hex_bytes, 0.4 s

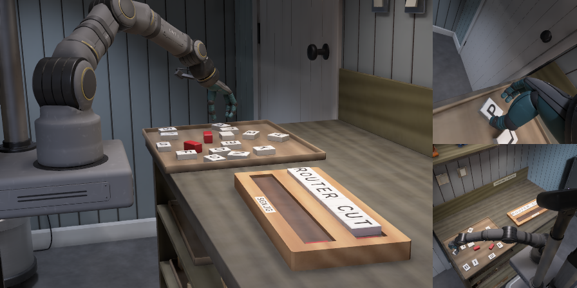R 6 320 1735, 1 100 0, 77 0 64, 41, tips 13 13 104, 18 66 105, 3 67 105. Base. Camera 369, -1 23 97, 100 3 0

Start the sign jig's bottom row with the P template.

8067F09068007FE7E47E4800800800800800800800800800800800800
